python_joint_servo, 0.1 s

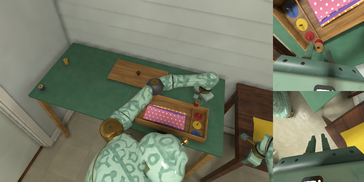R joints 121 28 -105 71 -108 104 -97, 640 -194 112, 0 0 -100, 96 27 0, 20. L joints 113 21 -89 54 133 -118 69, 677 188 132, 0 0 -100, 9 100 0, 32. Torso joints 176. Base. Camera 12 -85 1035, 35 48 -80, 83 -55 3
right.servo_j([2.105, 0.484, -1.839, 1.246, -1.886, 1.810, -1.686])
right.gripper.move(0.020)
left.servo_j([1.975, 0.362, -1.553, 0.951, 2.322, -2.065, 1.201])
left.gripper.move(0.032)
torso.move(0.176)
base.move(0.000, 0.000, 0.000)

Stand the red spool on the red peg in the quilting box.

right.servo_j([2.106, 0.479, -1.840, 1.245, -1.888, 1.812, -1.684])
left.servo_j([1.973, 0.368, -1.551, 0.955, 2.322, -2.062, 1.198])
left.gripper.move(0.000)
base.move(0.000, -0.015, -0.018)
